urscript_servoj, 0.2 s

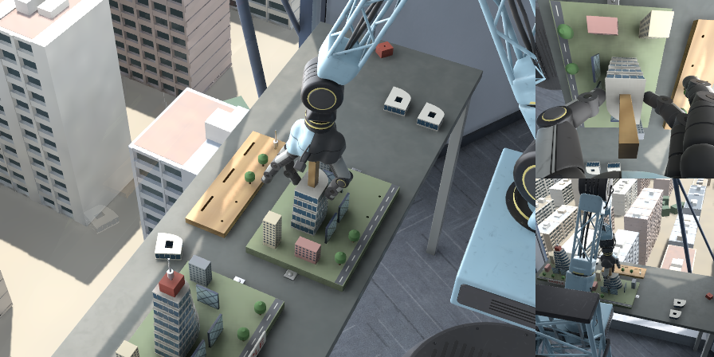R joints 14 25 16 134 -19 21 22, 528 -1 130, 4 0 -100, 100 -7 4, 57, tips 0 -42 176, 30 96 176, 0 39 178, -30 96 176. Torso joints 499. Base. Camera 99 1195 1466, 28 -63 -72, -91 -41 0
servoj([0.2521, 0.4347, 0.2840, 2.3320, -0.3359, 0.3735, 0.3875])
rq_move(159)
set_thumb([0.000, -0.042, 0.176])
set_index([0.030, 0.096, 0.176])
set_middle([0.000, 0.039, 0.178])
set_ring([-0.030, 0.096, 0.176])
set_torso([0.499])
set_base([0.000, 0.000, 0.0000])

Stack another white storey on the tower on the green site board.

rq_move(141)
set_thumb([0.000, -0.047, 0.176])
set_index([0.030, 0.114, 0.166])
set_middle([0.000, 0.045, 0.178])
set_ring([-0.030, 0.115, 0.165])
set_base([0.000, 0.000, 0.0001])
